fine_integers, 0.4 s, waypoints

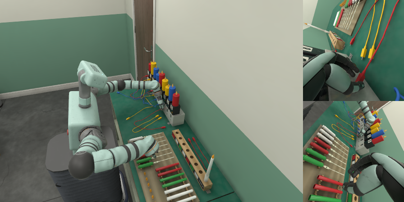R 380 -333 239, 18 -9 -98, 43 90 0, 21, tips 13 22 104, 20 56 105, 6 56 105. L 635 230 52, 29 -3 -96, 11 99 0, 21, tips 13 -23 104, 20 -56 105, 5 -56 105. Base. Camera 158 -941 1076, 25 76 -60, 95 -31 0
38038,-33269,23877,6458,28775,-690,2111,1317,2237,10402,1971,5638,10514,581,5577,10492,63477,22969,5174,1495,28376,-264,2055,1273,-2268,10416,1976,-5585,10529,501,-5581,10548,0,0,0

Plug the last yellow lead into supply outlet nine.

38018,-33253,23894,6455,28771,-699,2112,1337,2197,10403,1988,5690,10534,583,5571,10495,61024,21724,7706,368,28546,-338,2110,1244,-2223,10420,1983,-5562,10565,496,-5517,10544,10,5,0
